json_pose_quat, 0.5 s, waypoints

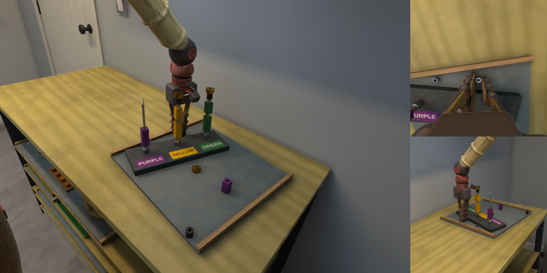R 713 -121 32, 0 1 -100, 92 -38 0, 13. Base. Camera 107 -547 496, 74 40 -54, 51 -85 8
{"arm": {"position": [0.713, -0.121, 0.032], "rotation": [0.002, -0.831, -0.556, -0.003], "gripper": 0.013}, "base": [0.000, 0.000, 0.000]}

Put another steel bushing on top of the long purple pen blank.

{"arm": {"position": [0.713, -0.121, 0.036], "rotation": [0.001, -0.831, -0.556, 0.000], "gripper": 0.008}, "base": [0.001, 0.000, 0.000]}
